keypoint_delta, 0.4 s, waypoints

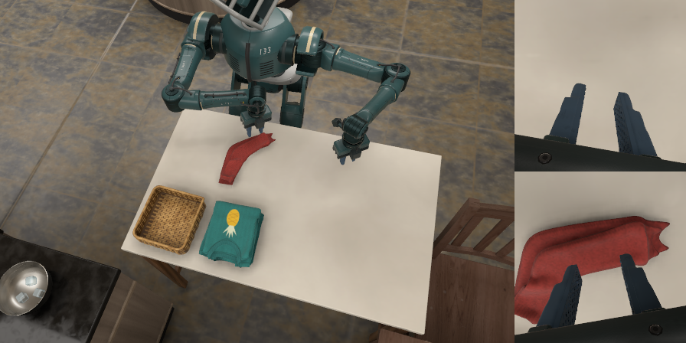R -117 1322 868, -13 99 -6, 90 14 40, 40. L 221 1254 688, 0 100 0, 95 0 32, 30. Base. Camera 1407, -7 88 46, 100 8 0

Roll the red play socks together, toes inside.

R537529510513506503513499505 L500500500499500500499500500 B500500500
